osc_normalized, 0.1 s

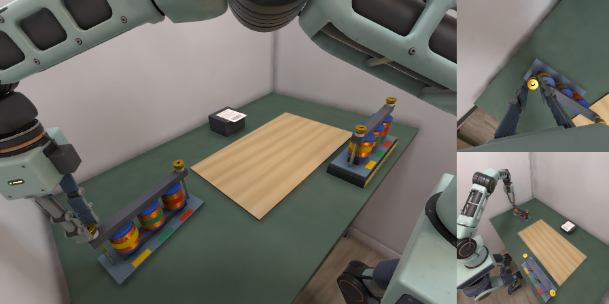R 524 430 955, 0 0 -100, 85 -53 0, 27. Base. Camera 130 384 1276, 64 -52 -57, -68 -73 -9

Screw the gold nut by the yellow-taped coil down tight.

[0.000, 0.000, 0.000, 0.000, 0.000, 0.000, 0.77, 0.000, 0.000, 0.000]
